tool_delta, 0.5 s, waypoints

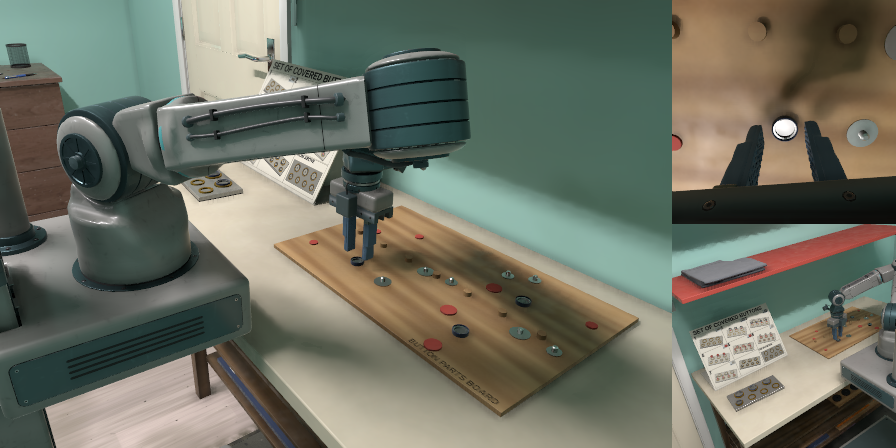R 49 446 847, 0 100 0, 68 0 -73, 35. Base. Camera 484, 1 43 90, 100 -2 0

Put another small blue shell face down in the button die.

R498501507500500500500 B500500500
